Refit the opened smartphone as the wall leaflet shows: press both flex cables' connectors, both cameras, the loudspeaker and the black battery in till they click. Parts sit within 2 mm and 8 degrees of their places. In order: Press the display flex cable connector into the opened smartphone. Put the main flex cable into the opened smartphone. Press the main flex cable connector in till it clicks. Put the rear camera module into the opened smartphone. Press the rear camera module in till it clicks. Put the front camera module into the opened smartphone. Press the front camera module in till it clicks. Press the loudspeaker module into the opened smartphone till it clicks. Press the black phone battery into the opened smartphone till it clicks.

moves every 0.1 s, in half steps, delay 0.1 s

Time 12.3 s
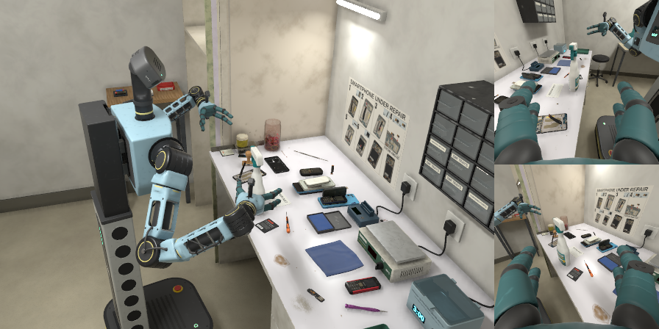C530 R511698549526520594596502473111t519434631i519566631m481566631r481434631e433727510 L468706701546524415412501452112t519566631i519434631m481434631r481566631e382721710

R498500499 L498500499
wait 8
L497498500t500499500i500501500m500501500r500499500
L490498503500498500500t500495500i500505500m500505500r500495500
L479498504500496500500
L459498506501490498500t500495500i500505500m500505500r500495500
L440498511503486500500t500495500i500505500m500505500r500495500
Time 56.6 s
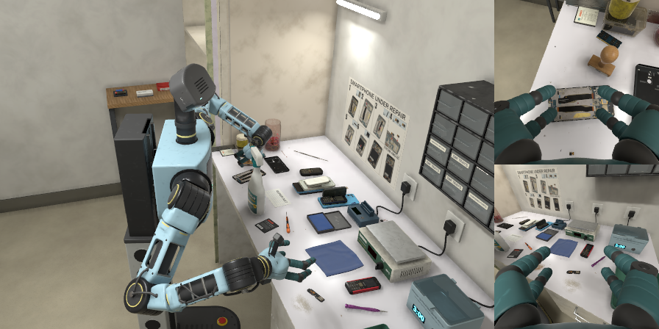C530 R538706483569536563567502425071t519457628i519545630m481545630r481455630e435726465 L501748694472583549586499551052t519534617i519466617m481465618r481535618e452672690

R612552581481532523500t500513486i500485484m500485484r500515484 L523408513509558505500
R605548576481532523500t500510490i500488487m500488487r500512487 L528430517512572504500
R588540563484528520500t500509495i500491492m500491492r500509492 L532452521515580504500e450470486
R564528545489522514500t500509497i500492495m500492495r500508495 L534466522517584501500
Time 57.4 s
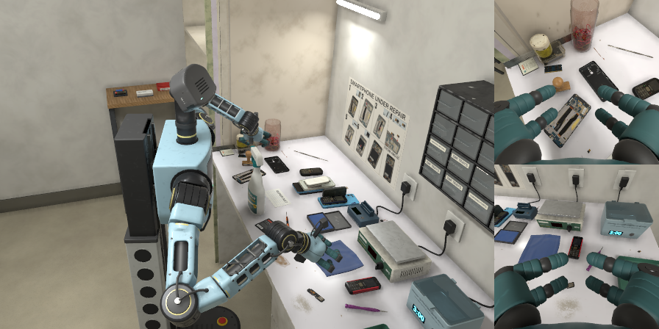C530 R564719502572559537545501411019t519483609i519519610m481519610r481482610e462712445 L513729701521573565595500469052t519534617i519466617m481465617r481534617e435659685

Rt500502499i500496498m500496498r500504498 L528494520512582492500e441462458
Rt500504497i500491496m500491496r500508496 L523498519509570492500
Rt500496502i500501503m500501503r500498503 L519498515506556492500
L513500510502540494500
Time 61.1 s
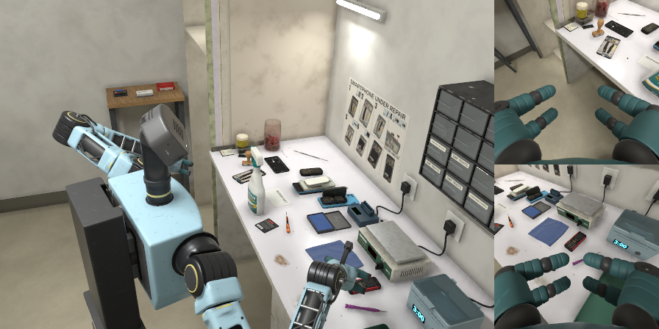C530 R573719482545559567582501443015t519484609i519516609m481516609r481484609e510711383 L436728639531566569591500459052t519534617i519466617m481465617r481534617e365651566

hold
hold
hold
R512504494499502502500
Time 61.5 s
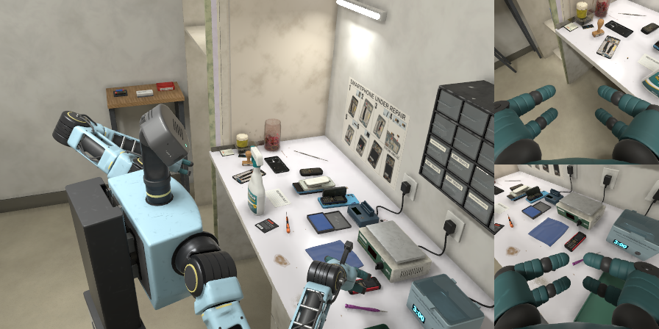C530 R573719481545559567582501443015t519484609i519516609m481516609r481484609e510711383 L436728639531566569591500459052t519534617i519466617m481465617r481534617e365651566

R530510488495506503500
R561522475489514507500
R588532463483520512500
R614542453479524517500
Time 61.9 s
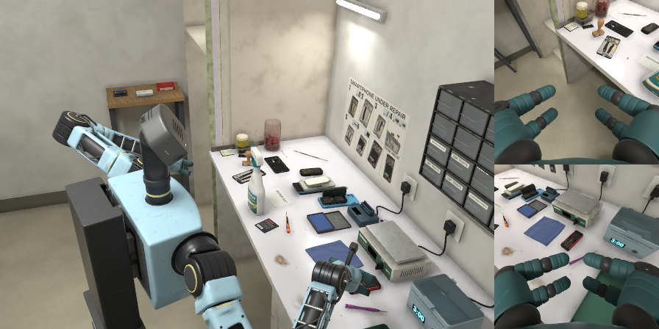C530 R577720480546561564581501441015t519484609i519516609m481516609r481484609e513710383 L436728639531566569591500459052t519534617i519466617m481465617r481534617e365651566

R628548446477528520500
R635554443478530521500
R634558441478530521500
R632564444478530521500
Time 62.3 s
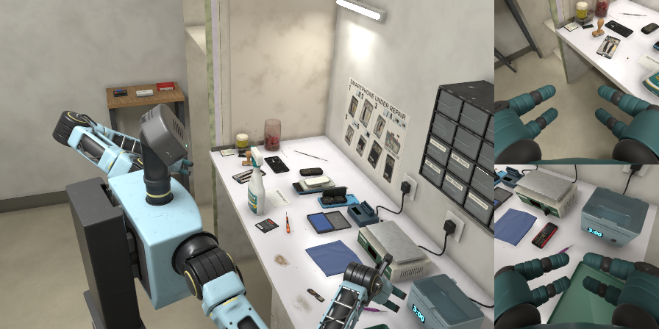C530 R598729471547574548571501429015t519484609i519516609m481516609r481484609e524706388 L436728639531566569591500459052t519534617i519466617m481465617r481534617e365651566

R625572446481530521500
R609590454482526519500
R590604461485522516500
R558608475490516510500
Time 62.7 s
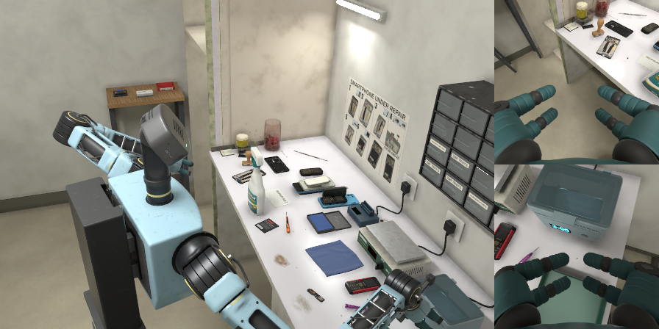C530 R621742461543584532558502418015t519484609i519516609m481516609r481484609e534708403 L436728639531566569591500459052t519534617i519466617m481465617r481534617e365651566

R530598485
R508576493
R500552497
R498528499
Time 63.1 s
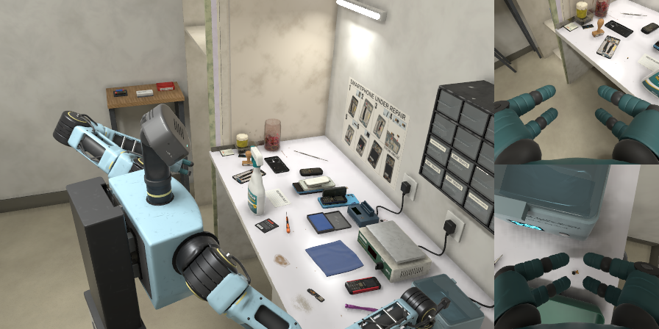C530 R628759458540588526552501415015t519484609i519516609m481516609r481484609e536711412 L436728639531566569591500459052t519534617i519466617m481465617r481534617e365651566

hold
hold
hold
hold
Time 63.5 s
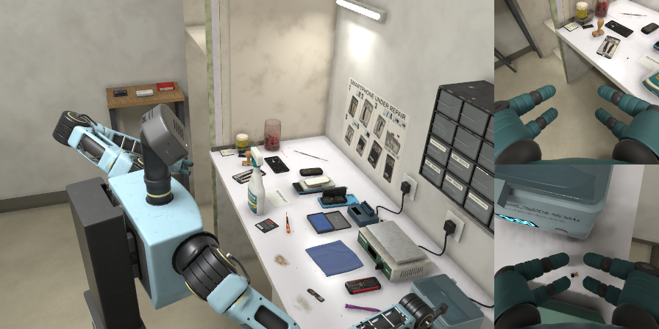C530 R628763458541588525552500415015t519484609i519516609m481516609r481484609e536712413 L436728639531566569591500459052t519534617i519466617m481465617r481534617e365651566

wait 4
R499510502500498500500
R496520505500496500500
R498528506500494500500
R498528503
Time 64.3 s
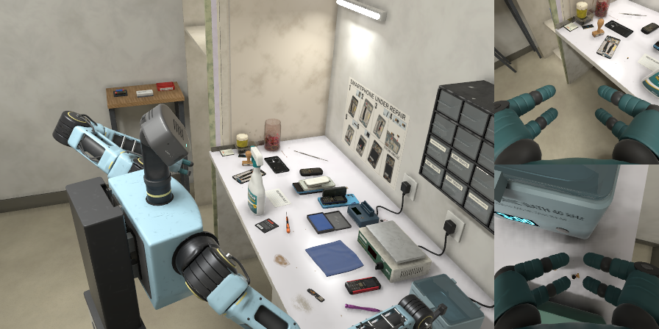C530 R628765459541588526553500415015t519484609i519516609m481516609r481484609e536713413 L436728639531566569591500459052t519534617i519466617m481465617r481534617e365651566

R499522502
R497518500
R497512500
R498510499
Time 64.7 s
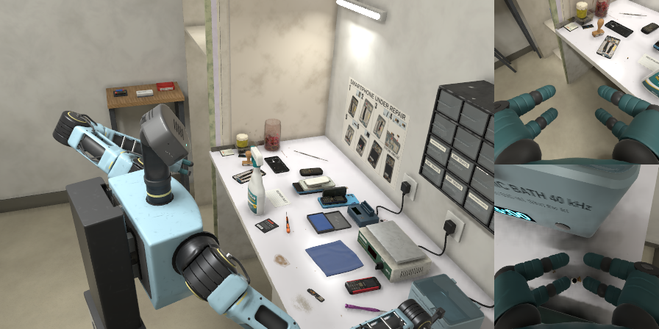C530 R628769459540588526554500416015t519484609i519516609m481516609r481484609e536714415 L436728639531566569591500459052t519534617i519466617m481465617r481534617e365651566

hold
R498504499
hold
hold
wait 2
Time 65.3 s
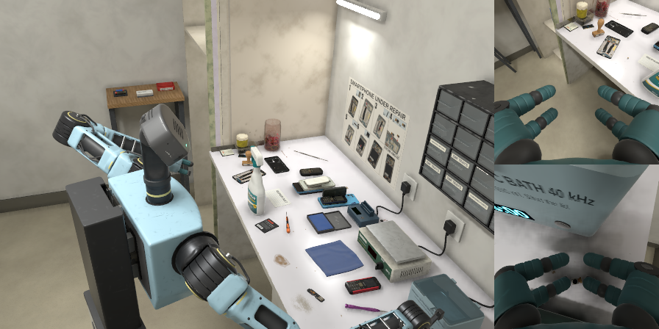C530 R628770459540588526554500416015t519484609i519516609m481516609r481484609e536714415 L436728639531566569591500459052t519534617i519466617m481465617r481534617e365651566

Rm500501501
hold
Rr500499501
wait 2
Rt500505500i500495500m500496501r500504501
hold
Rt500505500m500495500r500505500
Rt500505500i500495500m500495500r500505500
Rt500505500i500495500m500495500r500505500
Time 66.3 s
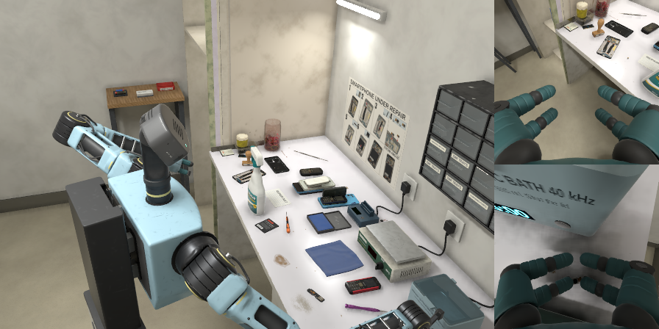C530 R628770459540588526554500416006t519489609i519511609m481512609r481488609e536714415 L436728639531566569591500459052t519534617i519466617m481465617r481534617e365651566

R501502498500500500500t500505500
Rt500504500i500495500m500500501r500499500
Rt500500499i500499499m500499499r500502499
R500500500t500501498i500497497m500496497r500504497
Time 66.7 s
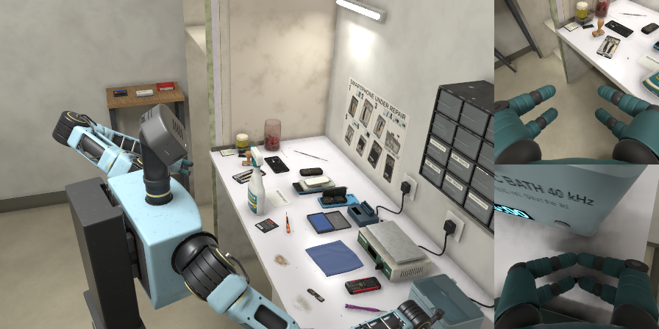C530 R628770459540588526554500416000t519494609i519507609m481510609r481490609e536714416 L436728639531566569591500459052t519534617i519466617m481465617r481534617e365651566

R498496499t500500499i500499498m500498499r500503499
R498486499m500498499
R498474499
R498460499
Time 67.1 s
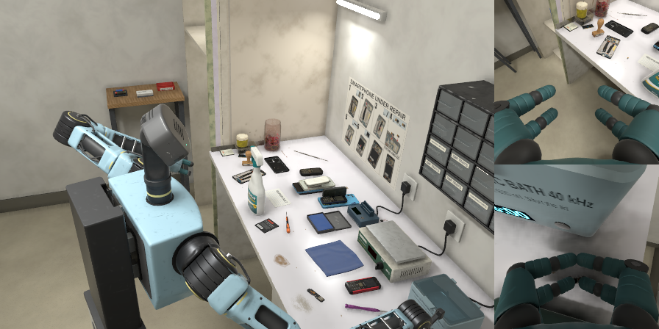C530 R628769459540588526554500416000t519493608i519507608m481510609r481490609e536714415 L436728639531566569591500459052t519534617i519466617m481465617r481534617e365651566

R497450500
R486438514500494500500
R466422542500486500500
R443424572500476500500e500490484
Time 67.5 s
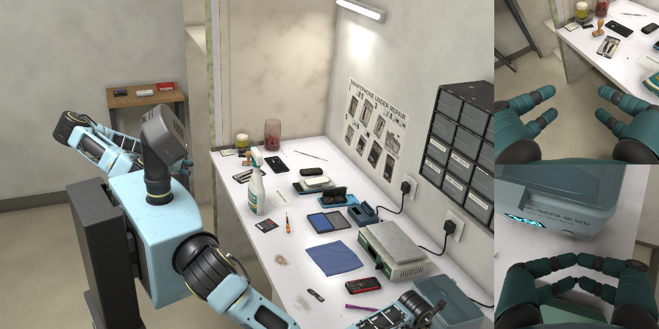C530 R626758462540588527557500418000t519493609i519507608m481510609r481490609e536712412 L436728639531566569591500459052t519534617i519466617m481465617r481534617e365651566

R421440596500468500500e501496493
R410462610502462501500
R405476616500458503500
R402486619500456503500
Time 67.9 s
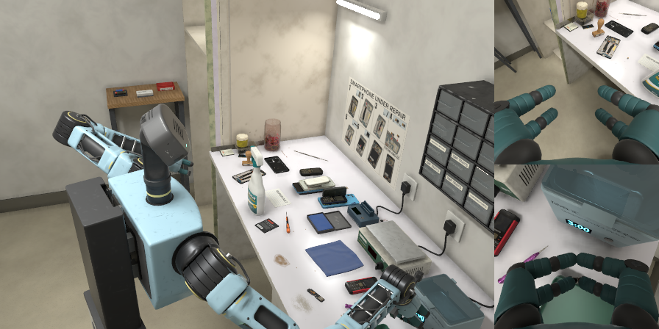C530 R614750477535588533570499428000t519493609i519507608m481510609r481490609e536712411 L436728639531566569591500459052t519534617i519466617m481465617r481534617e365651566

R401490618502456501500
R400494620502456501500
R400496620502458501500
R401496618502458501500
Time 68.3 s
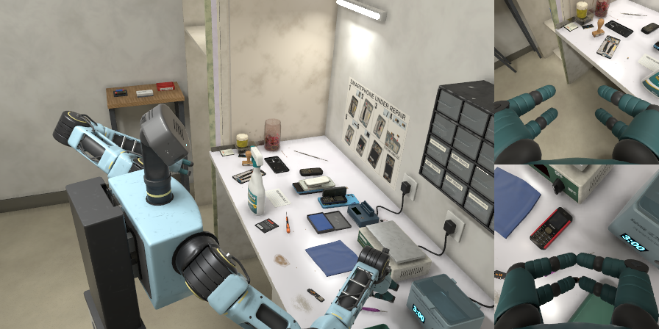C530 R597748497525588541586499448000t519493609i519507608m481510609r481490609e536715416 L436728639531566569591500459052t519534617i519466617m481465617r481534617e365651566

R401500618502458501500
R399500617502456501500
R399504617502456501500e502506571
R401506615502456501500
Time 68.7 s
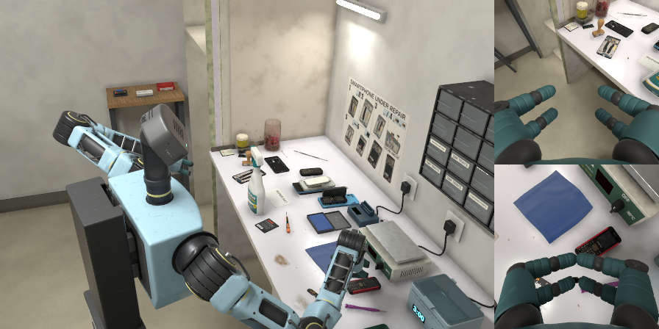C530 R580749518514588545596500471000t519493609i519507608m481510609r481490609e536718427 L436728639531566569591500459052t519534617i519466617m481465617r481534617e365651566

R402510614502456501500
R402516611502458501500
R405526606500458500500
R418542590501464498500
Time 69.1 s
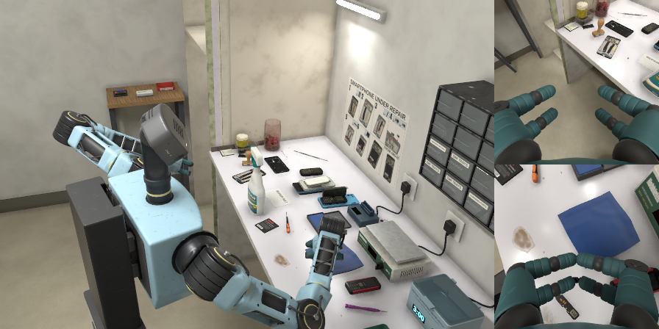C530 R563751538501588547600500497000t519493609i519507608m481510609r481490609e535719440 L436728639531566569591500459052t519534617i519466617m481465617r481534617e365651566

R439558567501474498500
R462564538503484500500
R483556515
R496538502
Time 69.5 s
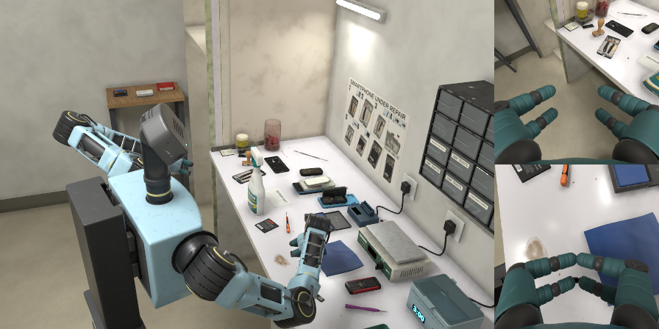C530 R552761550494588547599500513000t519493609i519507608m481510609r481490609e531721452 L436728639531566568591500459052t519534617i519466617m481465617r481534617e365651566

hold
hold
hold
R500500497
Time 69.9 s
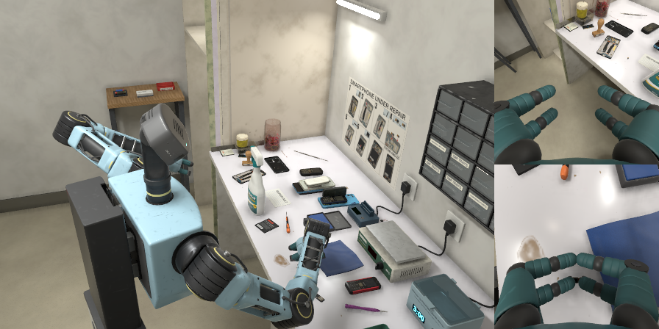C530 R552764550494588548599500513000t519493609i519507608m481510609r481490609e530721452 L436728639531566568591500459052t519534617i519466617m481465617r481534617e365651566

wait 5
R500506497
R500514497
R500520497
R498520499
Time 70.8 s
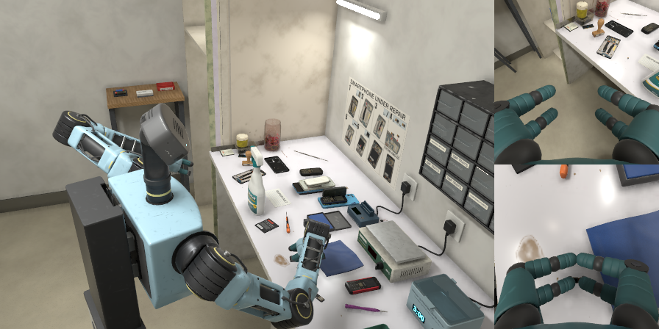C530 R552766550494588548599500513000t519493609i519507608m481510609r481490609e530722452 L436728639531566568591500459052t519534617i519466617m481465617r481534617e365651566

R498516499500500500500
R498512499
R500508497
R500506497
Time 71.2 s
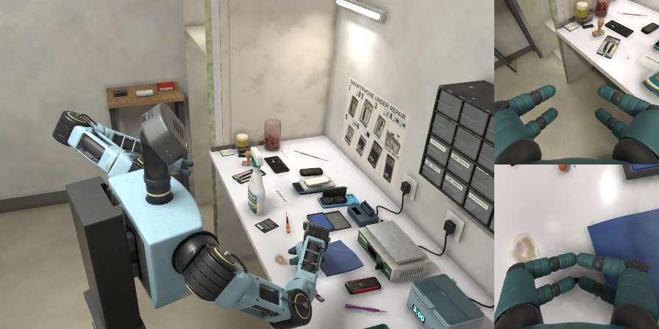C530 R552769550494588547599500513000t519493609i519507608m481510609r481490609e529722452 L436728639531566568591500459052t519534617i519466617m481465617r481534617e365651566

R500504497
hold
hold
hold
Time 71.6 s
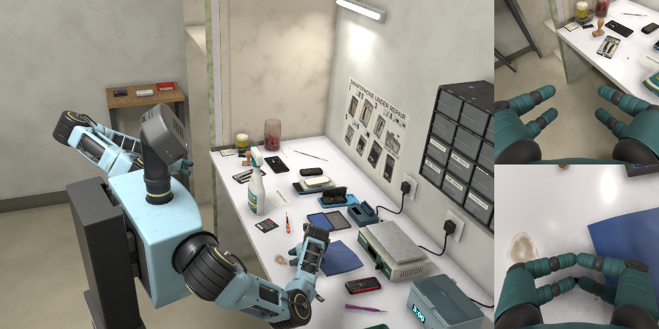C530 R552769550494588547599500513000t519493609i519507608m481510609r481490609e529722452 L436728639531566568591500459052t519534617i519466617m481465617r481534617e365651566

hold
Rt500499500i500500499r500501499
Rt500496500i500504500m500501499r500498499
Rt500492501i500508501m500505500r500495500
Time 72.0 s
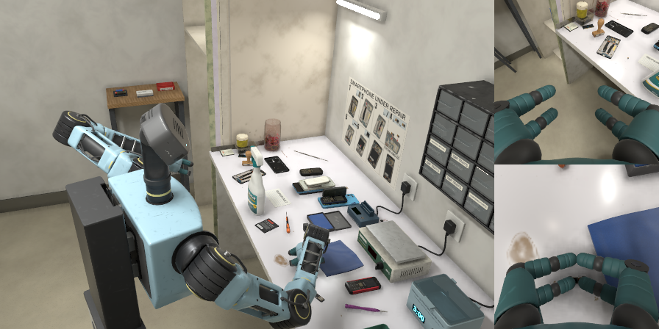C530 R552769550494588547599500513000t519493609i519507608m481510609r481490609e529722452 L436728639531566568591500459052t519534617i519466617m481465617r481534617e365651566

Rt500492500i500508501m500506500r500494500
hold
Rt500497500
hold
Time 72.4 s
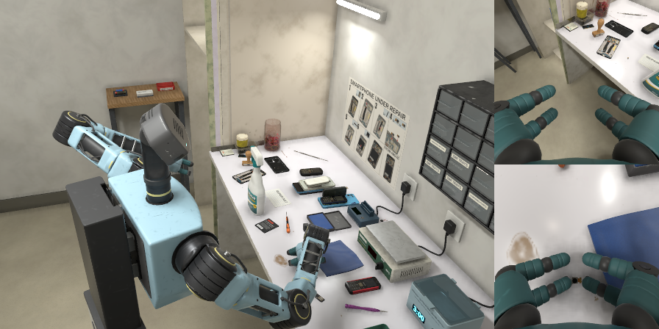C530 R552769550494588547599500513015t519484609i519515609m481516609r481484609e529722452 L436728639531566568591500459052t519534617i519466617m481465617r481534617e365651566

Ri500501500
R500496497
R500492497
R500488497
R498482499
